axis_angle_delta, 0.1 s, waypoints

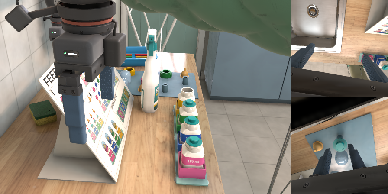R 1017 -142 1014, 0 0 -100, 4 -100 0, 39. L 633 527 1207, 0 0 -100, 0 -100 0, 110. Base. Camera 492 874 1430, 17 -86 -48, -98 -20 2

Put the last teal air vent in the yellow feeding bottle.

right position: 0.0 0.0 -0.3; rotation: -0.41 -0.25 0.87 0.6
left position: 0.0 0.0 0.0; rotation: 0.61 -0.80 0.02 0.1
base: 0.0 0.0 -0.1
